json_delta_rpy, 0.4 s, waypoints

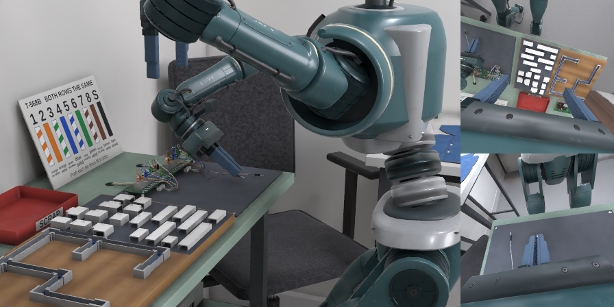R 339 -111 838, -76 -5 -65, -7 100 1, 4. L 354 200 1126, 0 0 -100, 0 100 0, 110. Base. Camera -212 1418 1376, 33 -90 -29, -94 -35 1

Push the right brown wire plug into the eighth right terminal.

{"right": {"position": {"x": 43.6, "y": -47.1, "z": 35.0}, "rotation": {"roll": 1.8, "pitch": -25.1, "yaw": 12.0}, "grip": 0.00}, "left": {"position": {"x": 0.3, "y": -0.1, "z": -0.2}}, "base": {"forward": -0.1, "left": -0.1, "turn_left": 0.0}}
